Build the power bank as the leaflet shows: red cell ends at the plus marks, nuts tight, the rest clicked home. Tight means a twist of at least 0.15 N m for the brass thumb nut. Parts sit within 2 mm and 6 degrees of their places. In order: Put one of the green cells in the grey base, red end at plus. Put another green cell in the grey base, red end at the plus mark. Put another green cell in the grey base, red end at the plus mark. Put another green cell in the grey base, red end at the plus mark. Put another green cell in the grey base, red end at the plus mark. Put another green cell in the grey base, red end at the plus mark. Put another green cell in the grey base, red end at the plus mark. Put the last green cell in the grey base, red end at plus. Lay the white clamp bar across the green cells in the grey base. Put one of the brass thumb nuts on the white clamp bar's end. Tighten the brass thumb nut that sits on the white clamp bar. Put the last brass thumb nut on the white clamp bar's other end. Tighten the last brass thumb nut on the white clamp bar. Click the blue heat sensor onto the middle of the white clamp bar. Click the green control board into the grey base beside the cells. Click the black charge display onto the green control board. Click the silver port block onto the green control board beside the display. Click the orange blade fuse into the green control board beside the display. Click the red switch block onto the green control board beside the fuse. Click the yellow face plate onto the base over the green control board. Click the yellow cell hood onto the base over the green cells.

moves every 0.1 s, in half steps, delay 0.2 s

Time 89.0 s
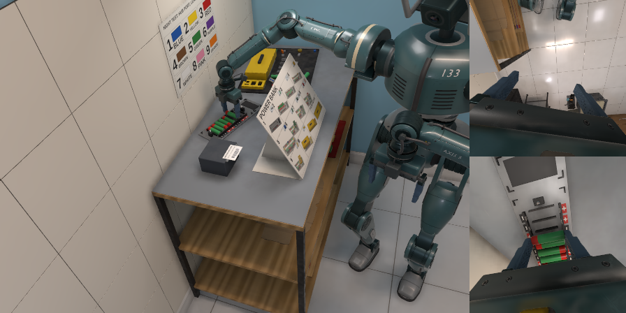C543 R469750592500600500575500433064e535660602 L585705430500600500575500434110e650669397

R500504500
R500502500
hold
hold
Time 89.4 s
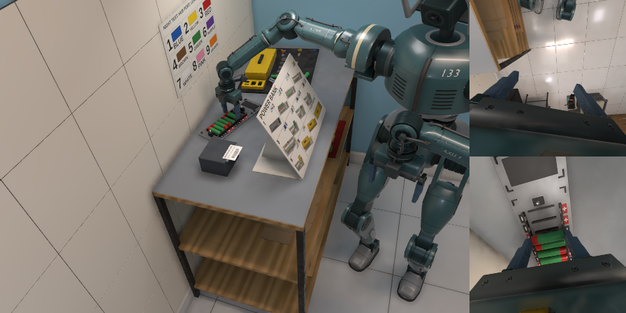C543 R469751592500600500575500433064e535660602 L585705430500600500575500434110e650669397

R500506500
R500512500
R500512500
R500508500
hold
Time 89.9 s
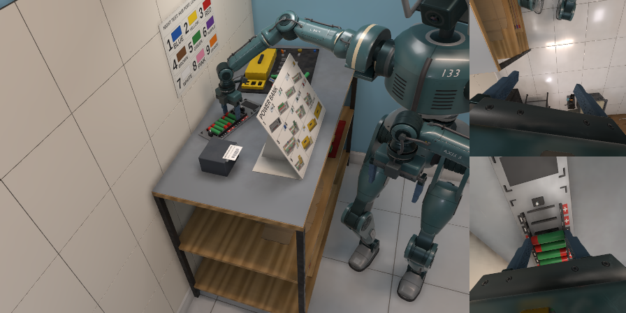C543 R469753592500600500575500433064e534661601 L585705430500600500575500434110e650669397

R500500500500500500514
R500500500500500500507
hold
hold
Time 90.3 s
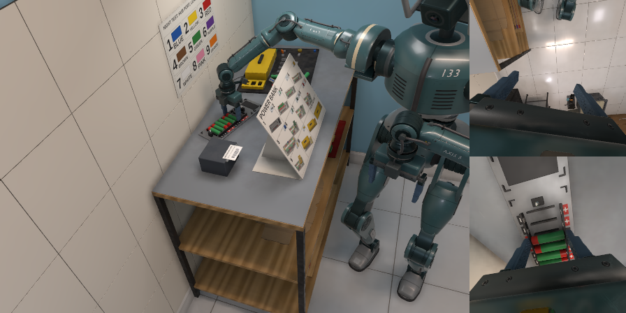C543 R469753592500600500575500433071e534661601 L585705430500600500575500434110e650669397

R500496500
R500478500
R502458504500502500500
R511450524500508500500
R521454550500518500500
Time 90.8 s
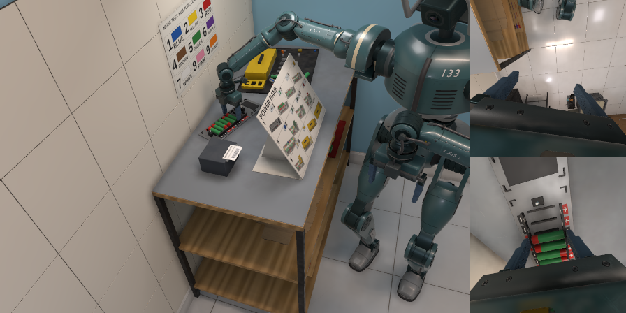C543 R469750592500600500575500433071e535659602 L585705430500600500575500434110e650669397

R534472576500528500500
R541490592500534500505
R540502591500532500500
R531504579500528500500
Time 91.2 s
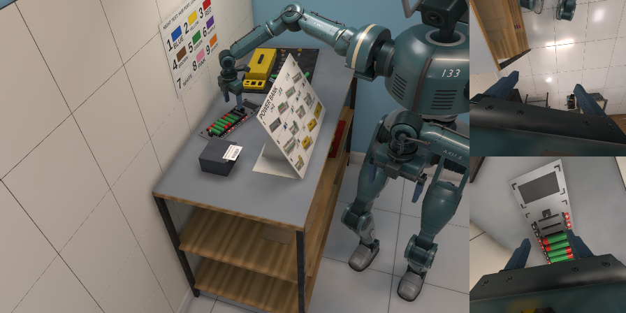C543 R474742604500600500563500423071e542653607 L585705430500600500575500434110e650669397

R527504563500524500497
R519502546500518500500
R511502527
hold
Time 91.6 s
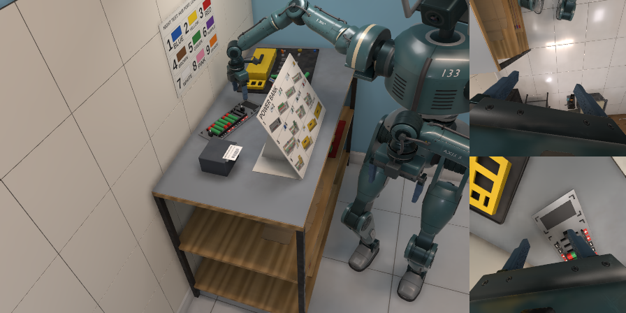C543 R480743619500600500548500412073e545651609 L585705430500600500575500434110e650669397

hold
hold
hold
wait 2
B501500499
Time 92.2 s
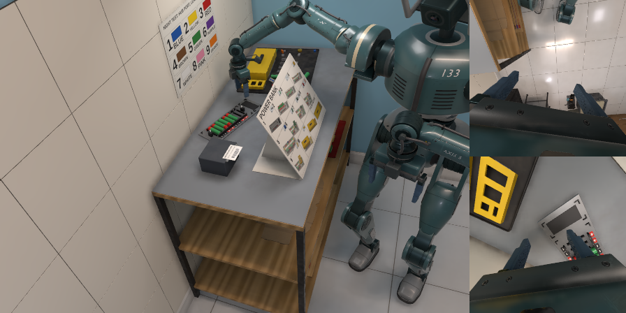C543 R482743622500600500545500411073e546651609 L585705430500600500575500434110e650669397

B507504490
B520510475
B535517459
B545522447
B550524441
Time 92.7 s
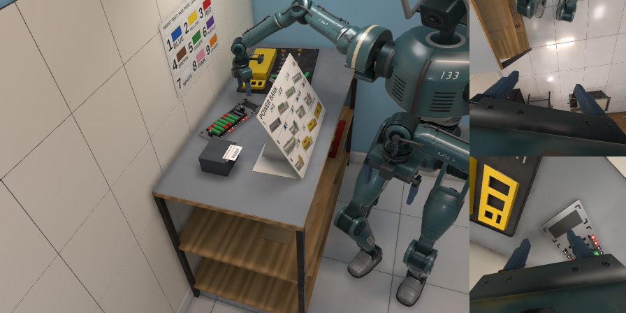C543 R487743625500600500539500408073e550651607 L577705426500600500571500429110e640669389

B548523443
B541519451
B529514465
B515507482
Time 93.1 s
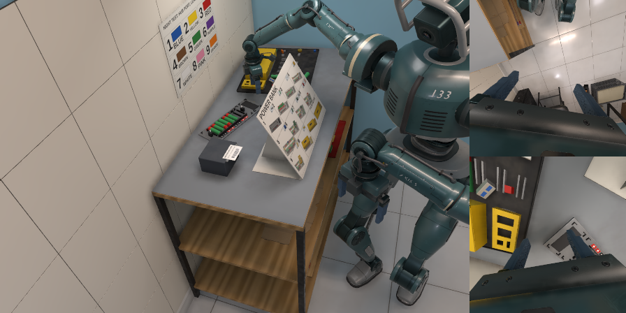C543 R499743626500600500523500403073e559651600 L556706415500600500558500419110e612669369

hold
hold
hold
hold
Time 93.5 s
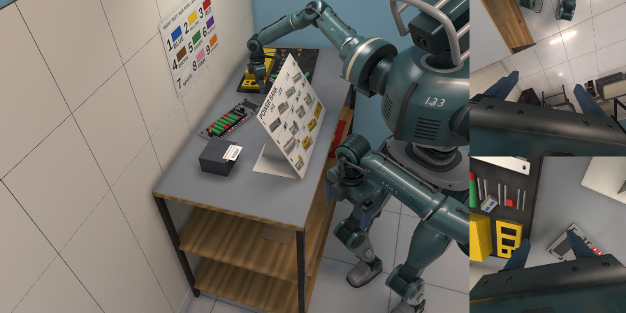C543 R502743627500600500520500402073e560651598 L551705415500600500556500417110e606669366

hold
hold
R521498516500516500500
R548496535500532500500
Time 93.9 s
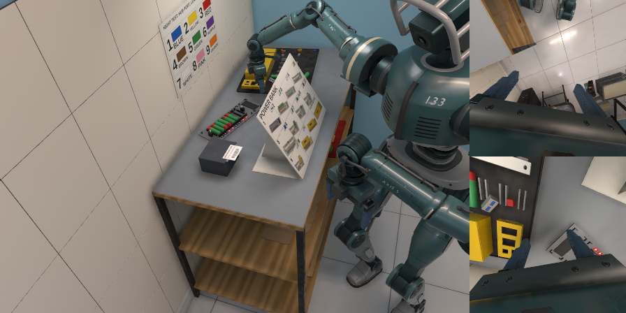C543 R502743627500600500520500402073e560651598 L552705415500600500556500417110e606669367

R574492555500548500500
R595492566500556500500
R611490571500558500500
R619488568500554500500
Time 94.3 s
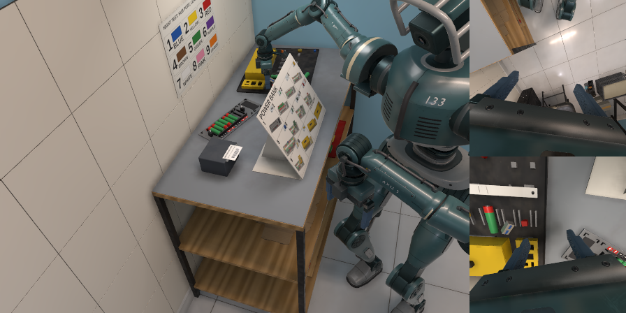C543 R516742638500600500488500401073e567648600 L551705415500600500556500417110e606669366

R623488563500544500500
R620490555500536500500
R612498549500530500500
R596508540500524500500
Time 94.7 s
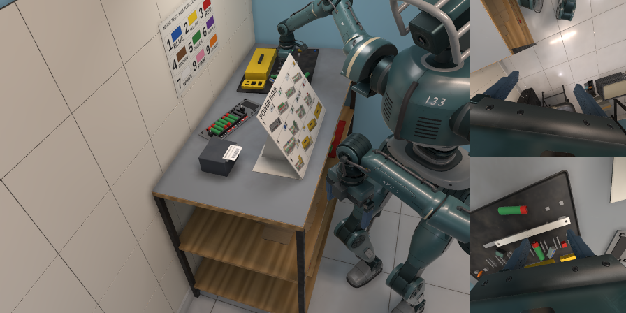C543 R541740651500600500456500410073e581645601 L551705415500600500556500417110e606669366

R561526525500514500500
R529538513501506498500e516534507
R507530503e508528506
hold
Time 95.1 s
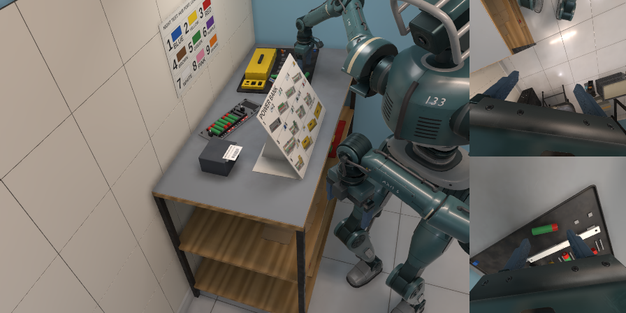C543 R555744657499600500445499416073e588648602 L552705415500600500556500417110e606669366

R500500500
hold
R499502502
R500510504
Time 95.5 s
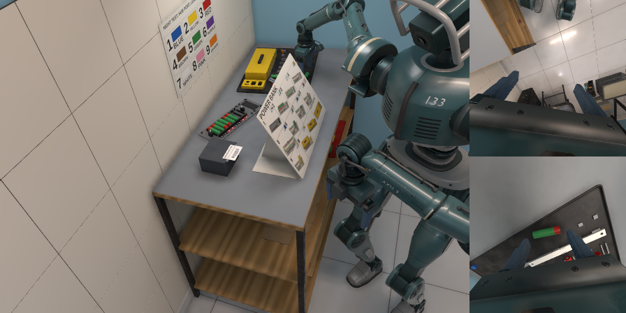C543 R556746657500600500445500417073e589651603 L551705414500600500556500417110e606669366

R499518506
R498526505e505532504
R499530502
R500524500
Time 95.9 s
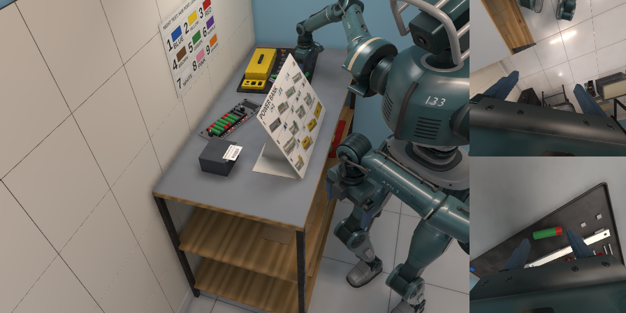C543 R556750658500600500445500416073e589655603 L551705415500600500556500417110e606669366

R500516500
R500512500
R500508500
R500504500
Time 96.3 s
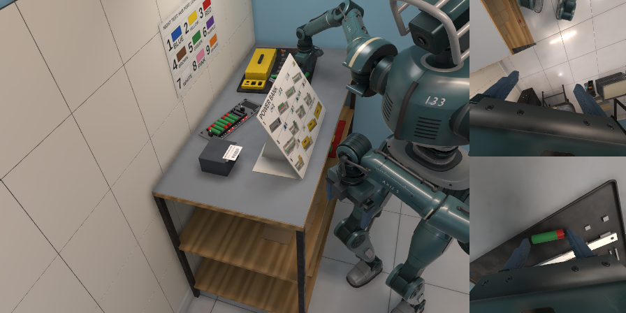C543 R556754658500600500445500417073e589659604 L551705415500600500556500417110e606669366

hold
hold
R500500500500500500485
hold
hold
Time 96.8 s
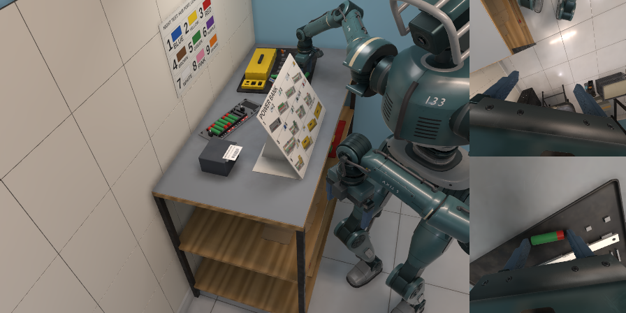C543 R556754658500600500445500416068e589659604 L551705415500600500556500417110e606669366

hold
R500486500
R500460500
R480442491500488500500
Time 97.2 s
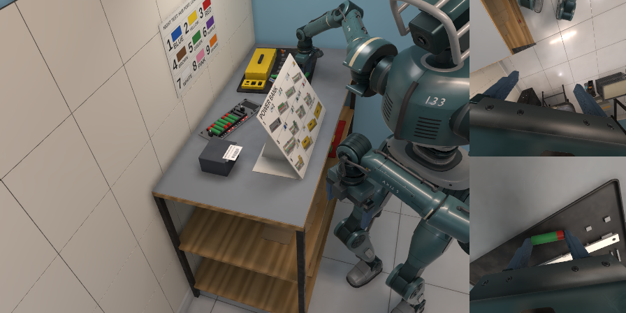C543 R555753658500600500445500416064e589659604 L551705415500600500556500417110e606669366

R443440475500462500500
R409450459500440500500
R388462451500430500500
R383470444498430499500
